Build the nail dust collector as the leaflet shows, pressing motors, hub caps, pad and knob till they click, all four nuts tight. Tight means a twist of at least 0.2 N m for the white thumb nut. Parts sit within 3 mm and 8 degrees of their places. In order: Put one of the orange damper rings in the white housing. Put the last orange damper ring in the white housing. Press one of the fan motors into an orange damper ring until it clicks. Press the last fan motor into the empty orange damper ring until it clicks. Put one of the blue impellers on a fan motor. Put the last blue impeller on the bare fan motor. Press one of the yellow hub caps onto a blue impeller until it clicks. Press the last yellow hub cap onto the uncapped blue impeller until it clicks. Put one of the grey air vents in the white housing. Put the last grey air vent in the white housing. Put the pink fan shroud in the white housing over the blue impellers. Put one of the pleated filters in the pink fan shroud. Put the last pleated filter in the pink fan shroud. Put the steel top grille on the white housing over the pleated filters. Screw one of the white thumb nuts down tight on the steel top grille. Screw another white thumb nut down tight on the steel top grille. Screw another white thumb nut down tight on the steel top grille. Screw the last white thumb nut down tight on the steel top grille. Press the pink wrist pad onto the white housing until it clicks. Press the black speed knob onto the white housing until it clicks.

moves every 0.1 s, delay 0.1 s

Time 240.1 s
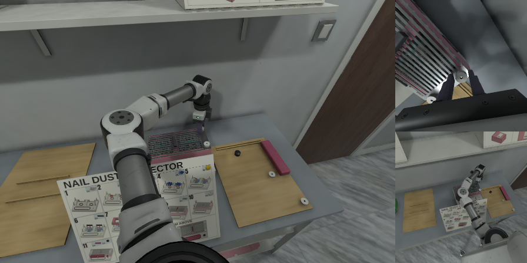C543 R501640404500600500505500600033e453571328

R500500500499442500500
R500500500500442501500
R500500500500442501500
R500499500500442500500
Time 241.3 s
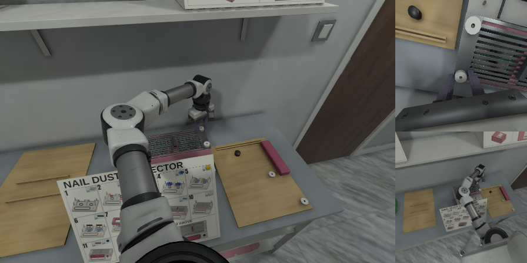C543 R501640404500600500437500422033e454566328

R501500500500459500500
R499500500500475500500
R499500500500489500500
hold
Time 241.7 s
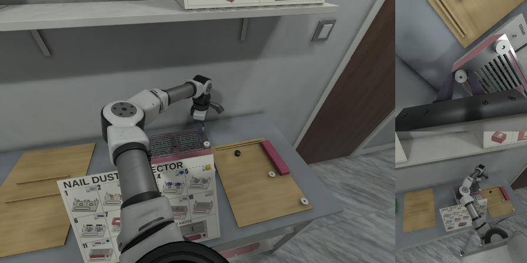C543 R501640404500600500484500401033e454565328

hold
R500500500500500500482
hold
hold
hold
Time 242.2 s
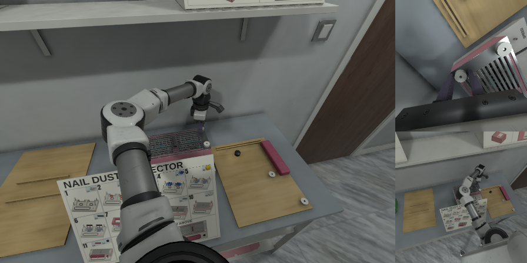C543 R501640404500600500485500401025e454565328

hold
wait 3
R500500500500523500500
R500500500500547500500
R500500500500558500500
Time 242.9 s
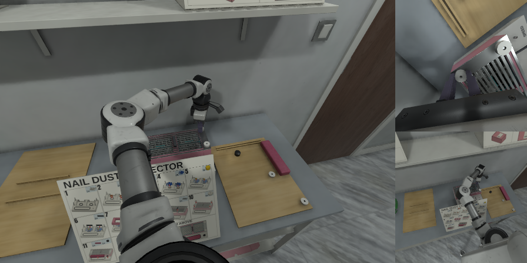C543 R501640404500600500474500403024e454565328

R500500499500558500500
R500500499500558500500
R500500499500558500500
R500500499500558500500
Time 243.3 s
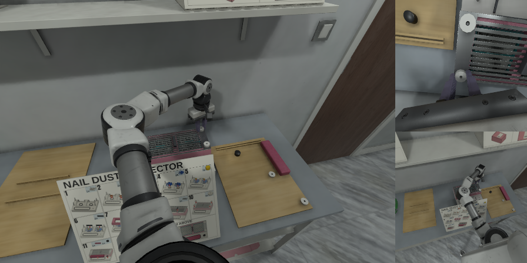C543 R501640404500600500411500454024e454567328

R499500499500558499500
R499500499499558500500
R499500499499558500500
R499500499500558500500
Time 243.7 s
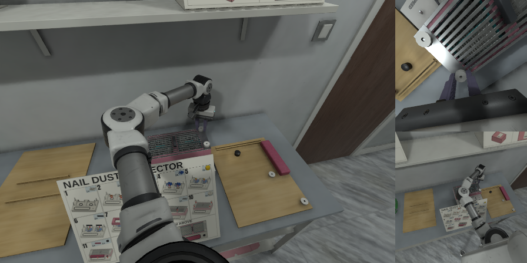C543 R501640404500600500406500535024e454569328

R498500499500558500500
R498500499499558500500
R498500499499558500500
R498500500500558500500
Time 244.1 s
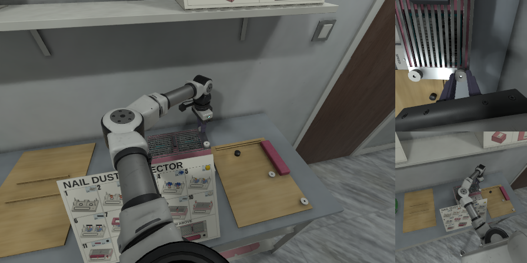C543 R502641404500600500473500596024e453571328

R498500500500558500500
R498500500499558500500
R498500500500556500500
R498500501500544500500
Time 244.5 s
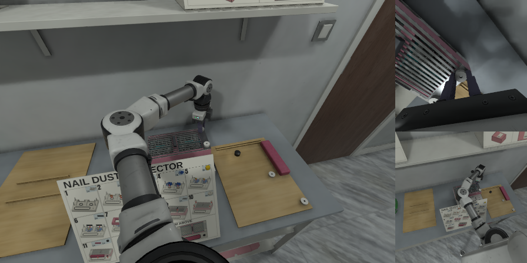C543 R502641404500600500544500590024e453572328

R498500501500530500500
R498500501500518500500
R498500501500511500500
R498500501500506501500
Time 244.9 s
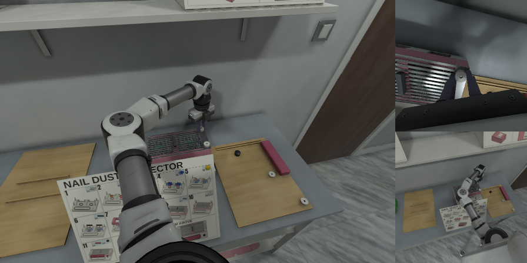C543 R501641403501600500581500559024e453573328

hold
hold
R498500501501501501511
hold
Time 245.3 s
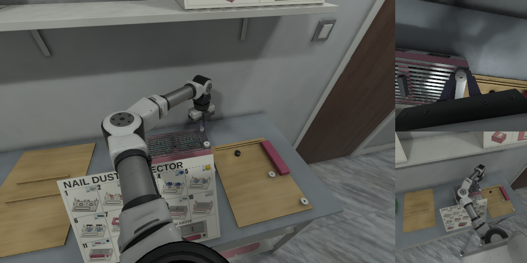C543 R501641403500600500582500557024e453572328

hold
R498500501500501500500
hold
hold
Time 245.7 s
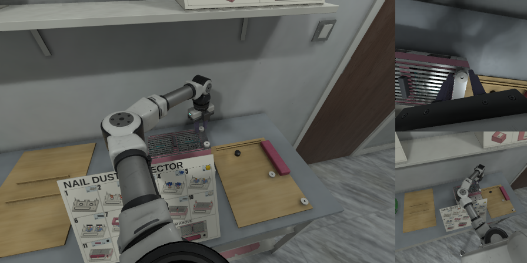C543 R501641404501600500583500556035e453573328

hold
hold
hold
R501489500
R502479499500499500500
